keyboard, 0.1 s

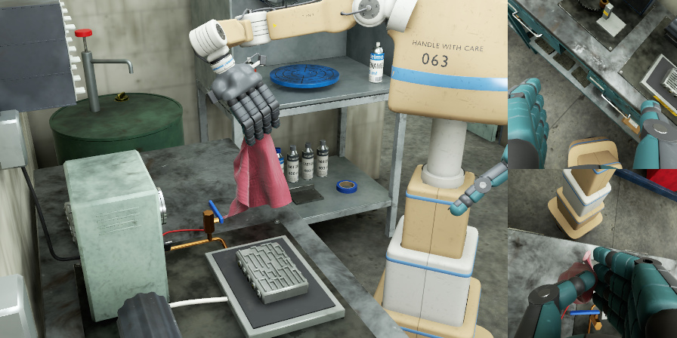R 1 561 1400, 46 89 -7, 45 -30 -84, 0, tips 0 -9 176, 43 12 182, 14 12 182, -14 12 182, -43 12 182. L 480 589 949, -41 82 -40, -87 -21 45, 156, tips 0 97 180, 43 -93 183, 14 -93 183, -14 -93 183, -43 -93 183. Camera 837, -1 44 90, 100 2 0

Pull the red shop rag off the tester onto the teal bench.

R> a2 r14 w3 k1 l2
